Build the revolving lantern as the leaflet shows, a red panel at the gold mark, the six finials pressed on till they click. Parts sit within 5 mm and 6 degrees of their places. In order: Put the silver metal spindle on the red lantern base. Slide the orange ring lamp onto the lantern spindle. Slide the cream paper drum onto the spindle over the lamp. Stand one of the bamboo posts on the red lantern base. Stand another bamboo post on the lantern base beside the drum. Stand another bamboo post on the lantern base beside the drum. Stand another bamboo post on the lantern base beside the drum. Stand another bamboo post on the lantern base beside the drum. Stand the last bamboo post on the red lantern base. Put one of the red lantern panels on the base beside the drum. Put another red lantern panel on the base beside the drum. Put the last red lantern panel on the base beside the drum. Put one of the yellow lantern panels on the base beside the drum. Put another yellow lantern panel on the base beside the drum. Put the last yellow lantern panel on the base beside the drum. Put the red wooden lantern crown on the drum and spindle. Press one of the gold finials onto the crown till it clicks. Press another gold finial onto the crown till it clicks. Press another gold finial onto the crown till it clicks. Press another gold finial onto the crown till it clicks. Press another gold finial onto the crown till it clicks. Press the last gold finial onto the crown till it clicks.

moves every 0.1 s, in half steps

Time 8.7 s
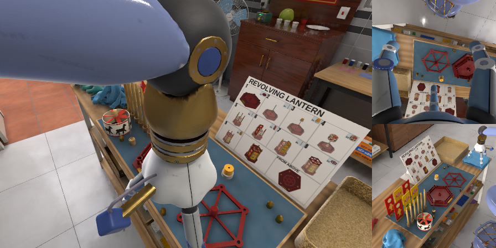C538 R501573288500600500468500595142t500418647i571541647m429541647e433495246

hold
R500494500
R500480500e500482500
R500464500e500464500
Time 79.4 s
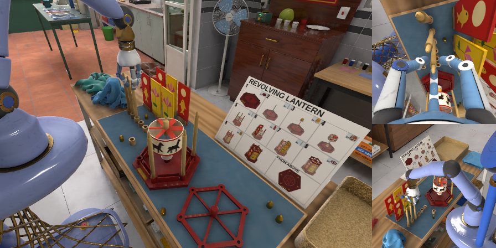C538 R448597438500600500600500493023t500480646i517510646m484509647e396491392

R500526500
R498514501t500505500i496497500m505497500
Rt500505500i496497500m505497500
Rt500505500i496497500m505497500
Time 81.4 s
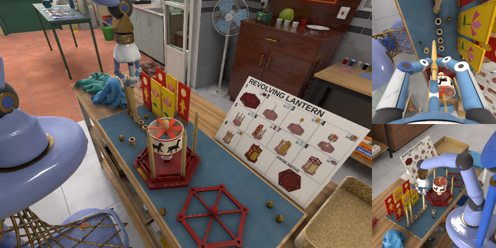C538 R454584416500600501600500494008t500488646i511506646m491505646e396483375

R523502390
R524502391498498501500
R524504391
R526506391
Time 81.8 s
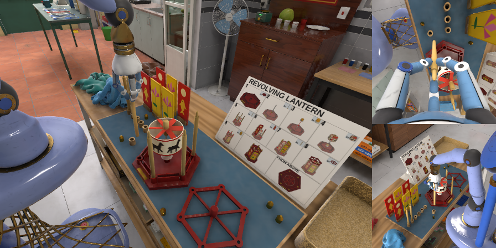C538 R459585393499600501600501496008t500488646i511506646m491505646e396480363

R524510393498498501500
R523512402
R518510420
R513508443
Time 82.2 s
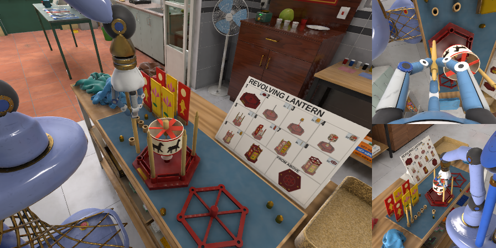C538 R463587374499600501600501496008t500488646i511506646m491505646e397480358

R508506472
hold
hold
hold
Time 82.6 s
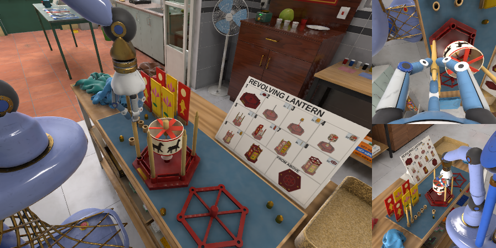C538 R464588372499600500600501496008t500488646i511506646m491505646e398480358

R500500500499500498500
R499500498
R499500496499500498500
R499504498499500498500
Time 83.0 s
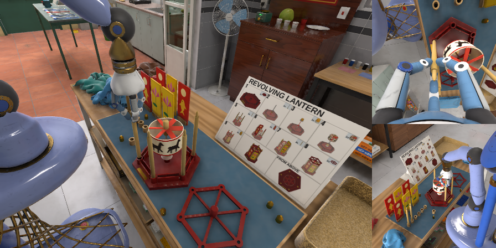C538 R464588371500600500600500496008t500488646i511506646m491505646e398480357

R500510500
R500512500
R499512498
R499510498
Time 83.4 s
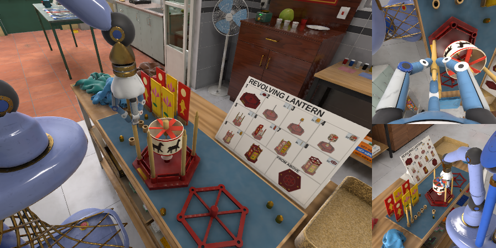C538 R464591371501600499600499497008t500488646i511506646m491505646e398480359

R500510500
R501510502
R500512500
R500512500
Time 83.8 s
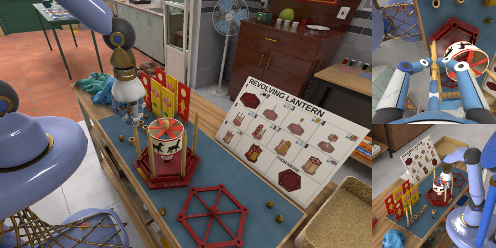C538 R464593371501600499600499496008t500488646i511506646m491505646e400480361

R500510500
R500510500
R500512500e502502514
R500510500e502502514
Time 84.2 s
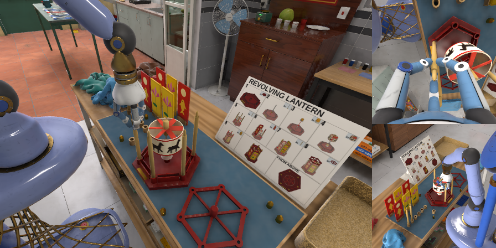C538 R464596371501600499600499496008t500488646i511506646m491505646e401481363

R500506500e500502506
Re501500502
hold
hold
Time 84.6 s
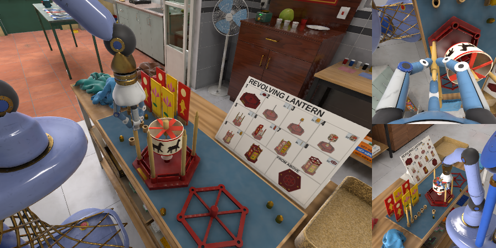C538 R464596371501600499600499497009t500488646i512507646m490506646e401481364

Rt500510495i487492492m514492492
Rt500503499i495497498m505497498
Rt500499500i501500500m499500500
Rt500499500i501501500m499501500
Rt500498500i501501500m499501500
Rt500498499i501501499m498501499
Rt500498499i502501499
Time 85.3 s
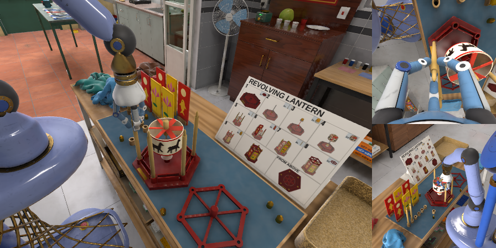C538 R464596371501600499600499497014t500485646i513508646m488507646e401481364

Rt500499500
R500498500t500497501i503502501m496503501
R500488500t500496501i503502501m495503501
R500476500
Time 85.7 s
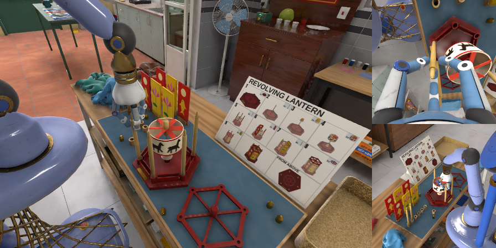C538 R464594371501600499600499496022t500481646i516510646m484509647e401481363

R500458500t500498500
R499442503t500499500
R496438514
R491444532500500500500
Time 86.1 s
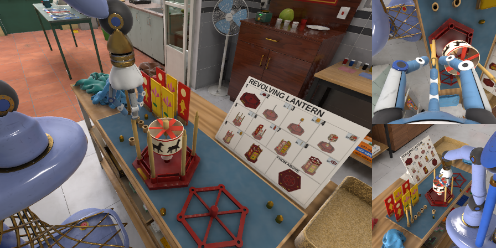C538 R463583373501600500600499496024t500480646i517510646m483510647e396479354

R482462562
R476480588
R472496603
R472504608501500502500
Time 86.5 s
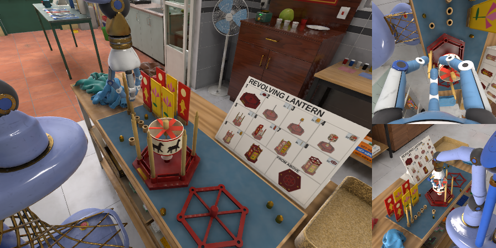C538 R458579392501600499600499497024t500480647i517510646m483510647e394479354

R470508609
R471510606
R471512606503502501500
R470512609e498516572
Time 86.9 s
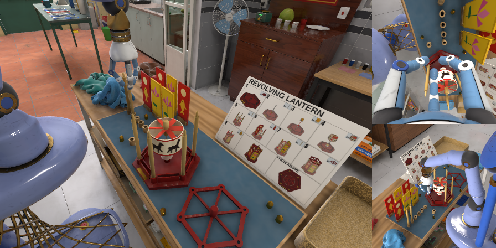C538 R451581415500600499600500495024t500480647i517510646m483510647e395481367

R470512609
R471512606503500501500
R474512603
R475512598
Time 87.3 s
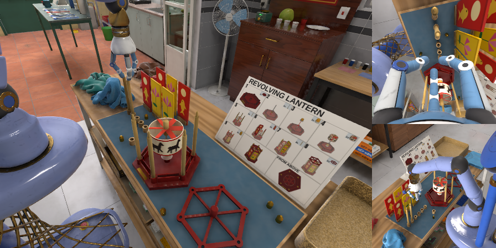C538 R445584437500600499600500495024t500480647i517510646m483510647e394486382

R477510579
R486506553
R494502527
R499500509
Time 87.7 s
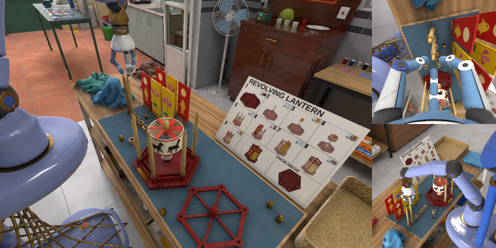C538 R442585447500600500600500495024t500480647i517510646m483510647e393489390

hold
hold
R500522500
R498546501
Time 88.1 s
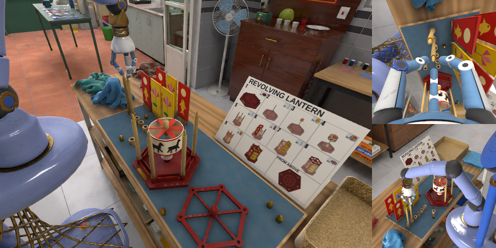C538 R442588447500600500600500495024t500480647i517510646m483510647e394490391

R498558501
R498554501t500503500i498499500m503498500
R499544498t500505500i496498500m505497500
R500528500t500505500
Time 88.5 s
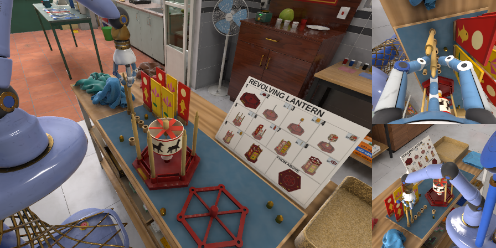C538 R442599447500600500600500495018t500483647i515509647m486508647e395493395

R500514500t500505500i496497500m505497500
Rt500505500i496497500m505497500
Rt500505500i496497500m505497500
Rt500502499i497498499m504498498
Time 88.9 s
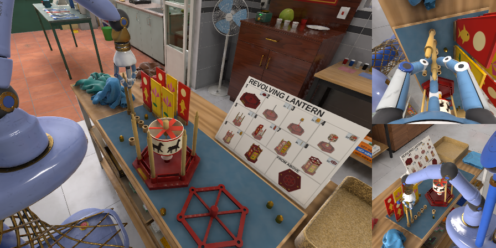C538 R442600447500600500600500495011t500487647i513507647m489506648e395493396

Rt500507496i490494494m511494493
Rt500513492i483490488m517490487
Rt500515492i481490488m519489487
hold
R500498500m518490488
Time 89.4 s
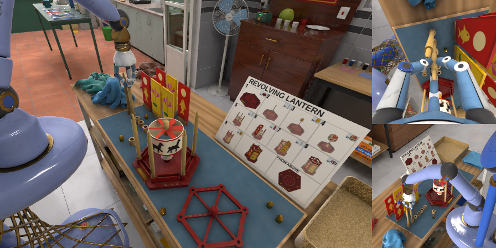C538 R442600447500600500600500495008t500488646i511506646m490506646e395493396

R500488500
R500474500
R499460498
R503450497
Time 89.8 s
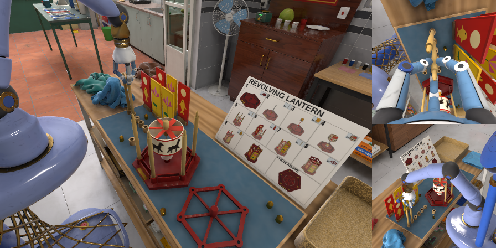C538 R442595447500600500600500495008t500488646i511506646m490506646e394491394

R513448489
R527454474
R548468455
R567482441e518496486
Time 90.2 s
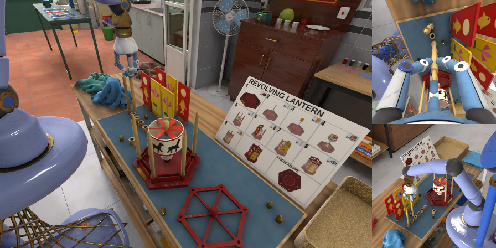C538 R447586442500600501600500495008t500488646i511506646m491506646e396488388

R579492432m517489488
R579498432
R578500431
R578502429
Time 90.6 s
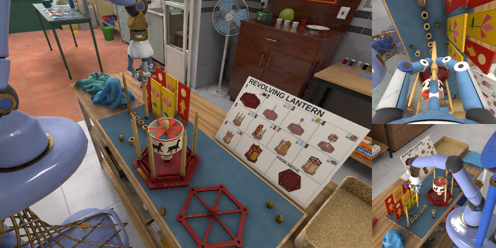C538 R464585427499600500600501495008t500488646i511506646m490506646e402489386

R578502431
R578504431
R578504431
R578504431499498498500
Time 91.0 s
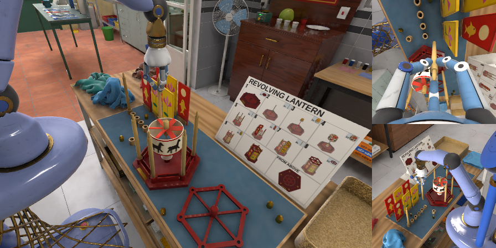C538 R481585413499600500600501495008t500488646i511506646m490506646e411491385

R575506432
R571510435
R554510451
R538508467
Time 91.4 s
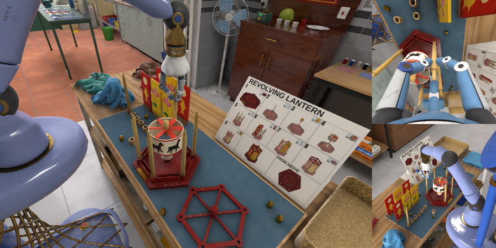C538 R496587400499600500600501496008t500488646i511506646m490506646e422495385

R518504484
hold
R500498500
hold
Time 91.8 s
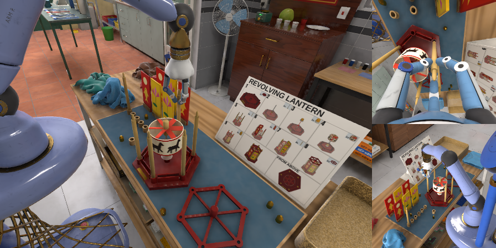C538 R498588397500600500600500496008t500488646i511506646m490506646e423496384

hold
hold
hold
R498500501503500501500
R498504501t500514492i481491488m516489489
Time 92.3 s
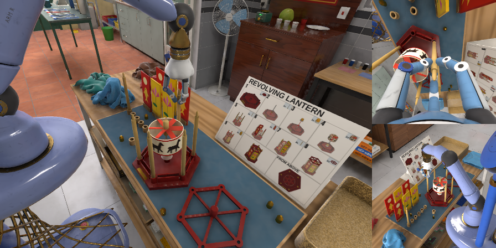C538 R498588398499600501600501496008t500488646i511506646m490506646e423496384

R500508500
R500510500
R500510500
R500510500
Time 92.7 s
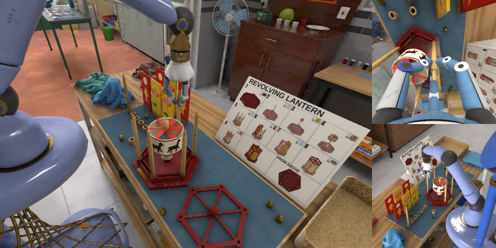C538 R498590398499600501600501496008t500488646i511506646m490505646e424496385

R500512500
R500512500
R500512500
R500510500
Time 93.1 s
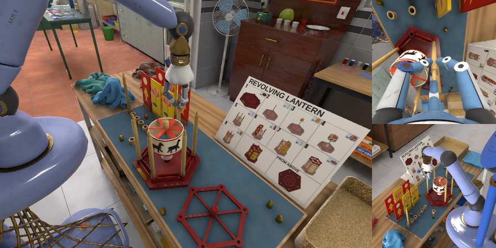C538 R498593398499600501600501496008t500488646i511506646m490505646e425497385

R500510500
R500512500
R500512500
R500510500
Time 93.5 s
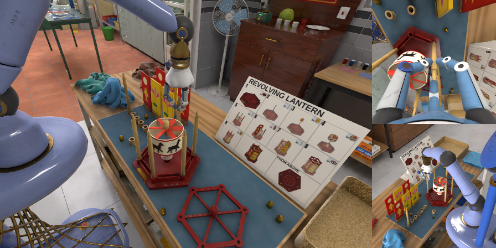C538 R498595398499600501600501496008t500488646i511506646m490505646e426498386

R499510498
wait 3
Rt500510494i486493491m513492492
Rt500504499i495497498m505497498
Rt500499500i501500500m499500500
Rt500499500i501501500m499501500
Rt500498499i501501499m499501499
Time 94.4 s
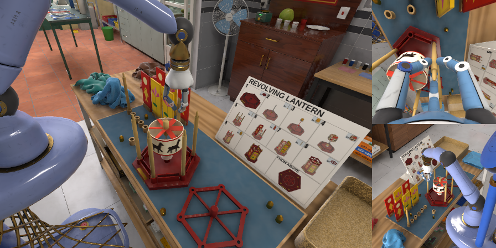C538 R498596398499600501600501496012t500486646i513507646m488507647e426498386

Ri501501500m498501500
Rt500498500i502501500m498501500
hold
R500498500t500497500i502501500m497502500
R500490500t500495500i503502500m496503500e496500506
R500476500
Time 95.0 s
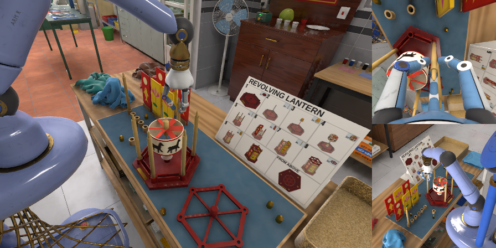C538 R498596397499600501600501496020t500482646i515509646m485509646e426498386

R499456503
R498442501t500499501
R490438507m499500500
R477444520501498502500
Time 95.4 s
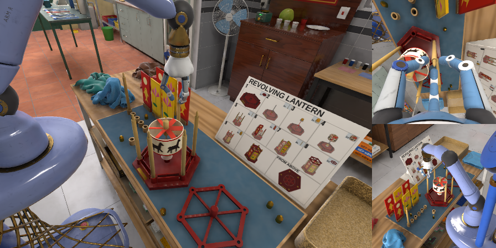C538 R497585398500600501600500496025t500479647i517510646m483510647e422495384

R456462539
R439480558498498501500
R428494570498498501500
R423500573
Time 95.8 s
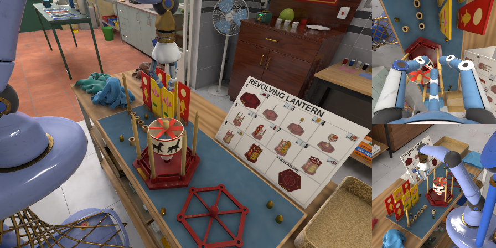C538 R485579409499600501600501498025t500479647i517510646m482510647e413490383

R424506571500498500500
R424508571500496500500
R424508571
R425508573500498500500
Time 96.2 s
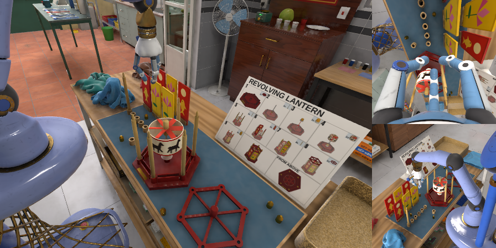C538 R469581424500600500600500500025t500479647i517510646m482510647e404488384

R425510573e466502519
R425510573501498502500
R425510573501496502500
R424508571
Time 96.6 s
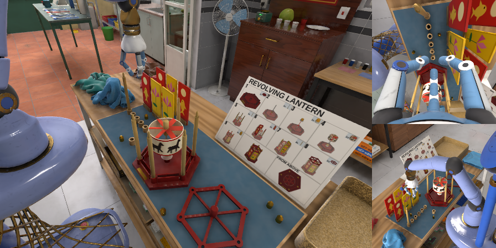C538 R453583440500600500600500502025t500479647i517510646m482510647e398489388

R426508570500498500500
R432508564500498500500
R446508553
R463504535
